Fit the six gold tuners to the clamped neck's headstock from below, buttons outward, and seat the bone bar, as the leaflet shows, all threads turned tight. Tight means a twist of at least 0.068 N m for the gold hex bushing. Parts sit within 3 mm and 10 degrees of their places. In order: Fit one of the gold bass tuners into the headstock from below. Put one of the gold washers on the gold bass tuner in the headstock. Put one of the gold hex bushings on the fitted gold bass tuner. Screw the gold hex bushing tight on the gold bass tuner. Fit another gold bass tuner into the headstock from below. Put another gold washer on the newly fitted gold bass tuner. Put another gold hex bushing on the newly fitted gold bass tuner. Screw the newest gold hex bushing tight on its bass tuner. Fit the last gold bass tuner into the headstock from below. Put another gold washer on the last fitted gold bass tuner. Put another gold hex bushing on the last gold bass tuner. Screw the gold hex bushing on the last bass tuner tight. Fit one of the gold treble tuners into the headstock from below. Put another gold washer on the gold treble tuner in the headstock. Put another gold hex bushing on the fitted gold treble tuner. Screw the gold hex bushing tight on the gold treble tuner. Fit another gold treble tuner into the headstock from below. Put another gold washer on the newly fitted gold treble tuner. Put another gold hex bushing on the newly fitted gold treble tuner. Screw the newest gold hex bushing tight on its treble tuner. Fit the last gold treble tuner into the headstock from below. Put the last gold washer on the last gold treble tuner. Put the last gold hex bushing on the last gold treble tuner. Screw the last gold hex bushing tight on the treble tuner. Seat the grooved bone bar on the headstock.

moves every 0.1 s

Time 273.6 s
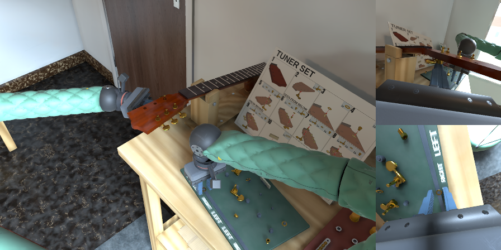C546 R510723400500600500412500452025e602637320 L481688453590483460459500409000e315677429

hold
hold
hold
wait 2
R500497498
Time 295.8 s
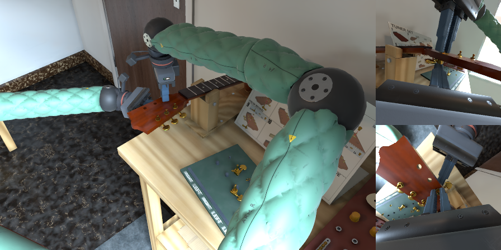C546 R481678453500600500486500599009e553596352 L481688453590483460459500409000e315677429

R500500498500557500500e479481500
R500500498499556500500
R500500498500539500500
R500500498500518500500
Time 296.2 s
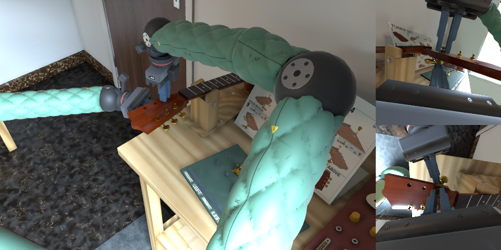C546 R481678453501600500549500587009e546588350 L481688453590483460459500409000e315677429

hold
hold
R500500498500475500510
R500500498500451500507
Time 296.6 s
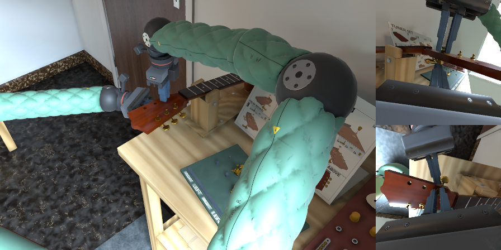C546 R481678453501600500541500591009e546588350 L481688453590483460459500409000e315677429

R500500498500439501500
R501500499500439501500e516530511 L501496498
R501500499500439500500
R500499498500438500500
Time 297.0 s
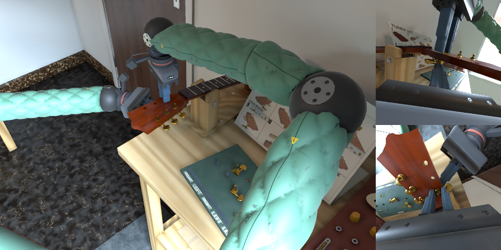C546 R480678453501600500447501585016e554599352 L481688453590483460459500409000e315677429

R500500498500440500500
R501500499500439501500e510527509
R500500499500440501500
R500500498501440501500 L500497498
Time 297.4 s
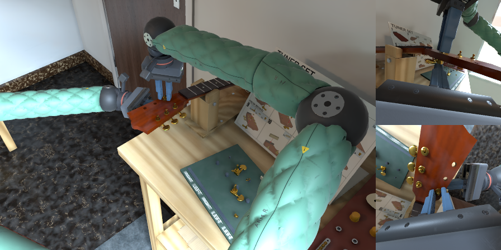C546 R480678453500600500401500514016e559608355 L481688453590483460459500409000e315677429

R500500498501443500500
R501500498500443500500e504521508
R500500498500442500500
R500500499500442500500 L501497499
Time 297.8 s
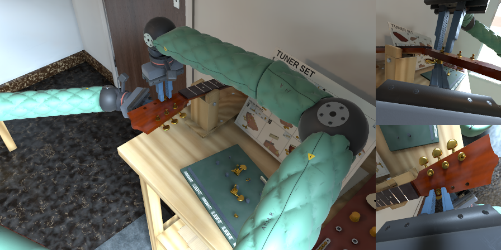C546 R481678453500600500423500436016e563616356 L481688453590483460459500409000e315677429

R500501498500441500500
R500501498500443500500e501519507
R501500498500442501500
R500499499500442501500
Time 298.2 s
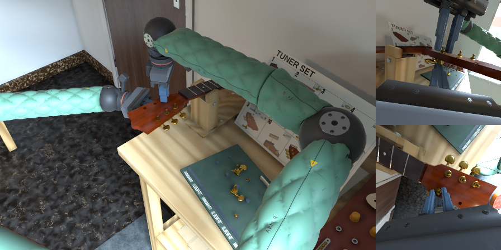C546 R481678453500600500494500400016e565623358 L481688453590483460459500409000e315677429

R501500499500441500500e500517506 L501496498
R500501498501441500500
R500500498500442500500
R501500498500442500500
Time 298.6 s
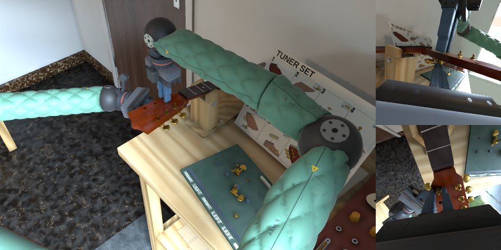C546 R481678453500600500570500429016e566629359 L481688453590483460459500409000e315677429

R500500498500443500500e498514506
R500500498500442500500
R500500498500449500500
R501500499500469500500 L500497498
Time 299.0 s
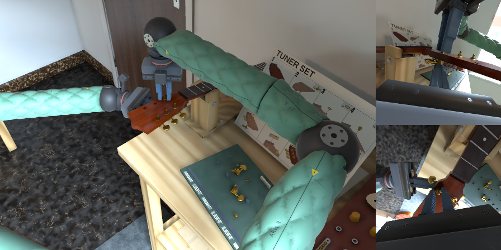C546 R480678453500600500600500496016e566634360 L481688453590483460459500409000e315677429

hold
R500500498
R500500498500500500500
hold
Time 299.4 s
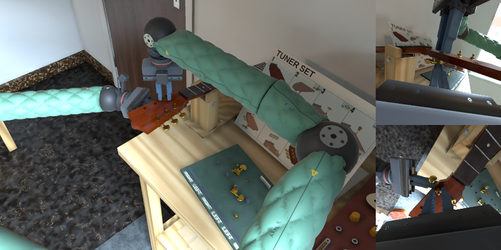C546 R481678453500600500600500500016e566635361 L481688453590483460459500409000e315677429

hold
R500500498500500500484
hold
hold
hold
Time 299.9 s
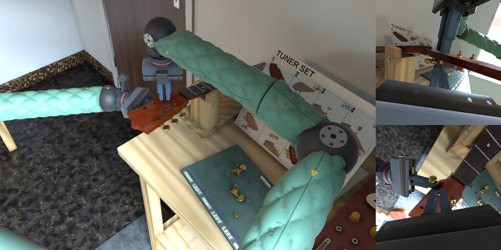C546 R481678453500600499600500500009e566635361 L481688453590483460459500409000e315677429

hold
hold
R500500499501507500500 L501496499
R500500499501527500500e497496501
R500500499500546500500 L501496498
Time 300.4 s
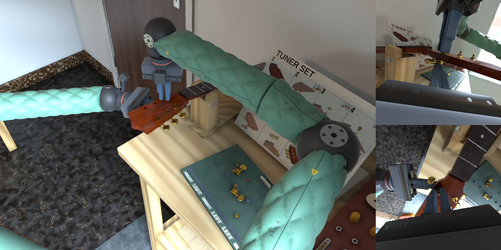C546 R481678453500600500597500476009e566634360 L481688453590483460459500409000e315677429

R501500499500555500500
R501500498501556500500e497490499
R501500498501556500500
R501500498500556500500 L501497498
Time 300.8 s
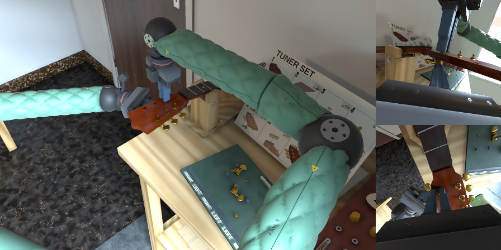C546 R480678453500600500559500419009e566629359 L481688453590483460459500409000e315677429

R500500499500557500500e494489501
R500500499500556499500
R500500498500557500500
R501500498501555500500
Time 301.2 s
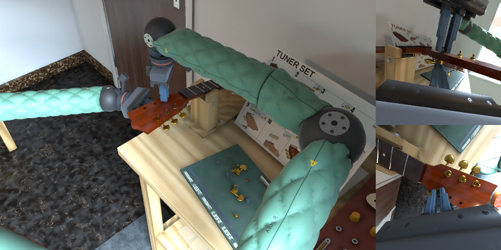C546 R480678453500600500472500404009e565623358 L481688453590483460459500409000e315677429

R501500498500556500500e493486499
R501500498500557499500
R500500498500556499500
R500500498500557500500 L500496499
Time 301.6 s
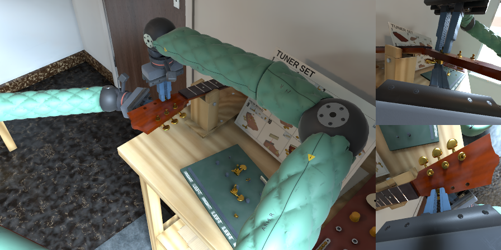C546 R481678453500600500411500454009e563616356 L481688453590483460459500409000e315677429

R500500498500556500500
R500500498500556500500e489484500
R500500498500556499500 L501496498
R500500498500557500500
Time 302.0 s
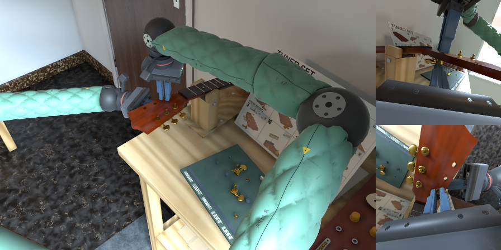C546 R481678453501600500405500532009e560609354 L481688453590483460459500409000e315677429

R501500498500555500500
R501500498500556500500e486483500 L501497498
R500500498499556500500
R500500498500557500500
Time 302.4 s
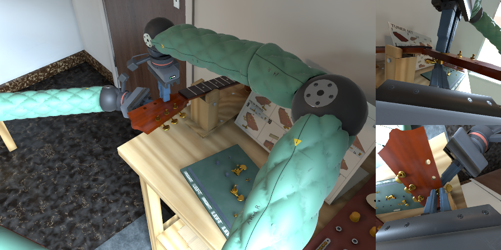C546 R481678453500600500449500586009e555601353 L481688453590483460459500409000e315677429

R500500498500556500500
R500500498500555500500e481481499
R500500498499557500500
R500500498500550500500
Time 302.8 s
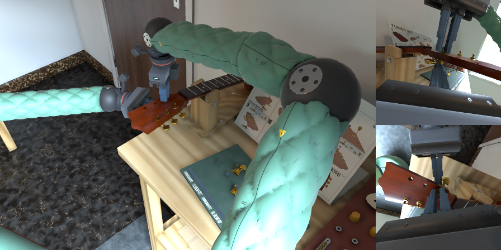C546 R481678453500600500535500594009e549591350 L481688453590483460459500409000e315677429

R500499498500530500500
hold
R500499498500501500500
hold
L500496498
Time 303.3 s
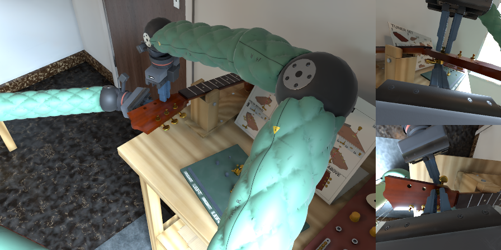C546 R481678453500600500550500586009e546588349 L481688453590483460459500409000e315677429

hold
L501496498
hold
R500498498
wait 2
R499498498500476500510
R499498498500452500507 L501497498
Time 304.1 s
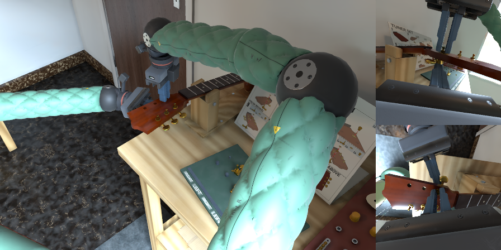C546 R481678453500600500539500592009e547589350 L481688453590483460459500409000e315677429

R500498498500441501500
R500498498500438501500
R501501498500438500500e513530511
R500501499500439500500
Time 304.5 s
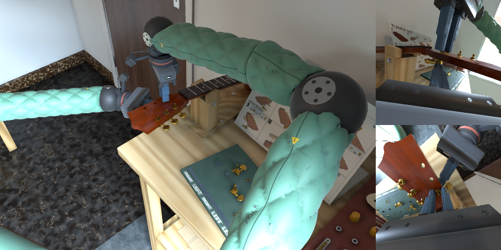C546 R480677453500600500457500590016e555600352 L481688453590483460459500409000e315677429

R500500498500438500500
R501500498500440500500
R501500498500440500500e507524509
R501501499500442500500
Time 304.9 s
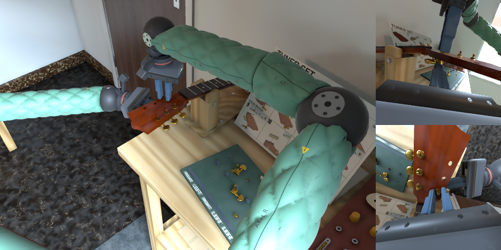C546 R480677452500600500406501534016e560609355 L481688453590483460459500409000e315677429

R500500499500443501500
R500501498500443501500e505523508
R501500498500443500500
R500500498501442500500 L500496498
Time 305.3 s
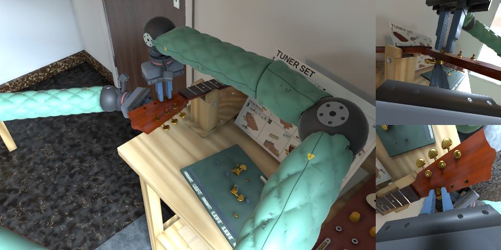C546 R480677453500600500416500445016e563617356 L481688453590483460459500409000e315677429

R500500498500442500500
R500500498500441500500e501519507
R500500499500441500500
R500500499500442501500
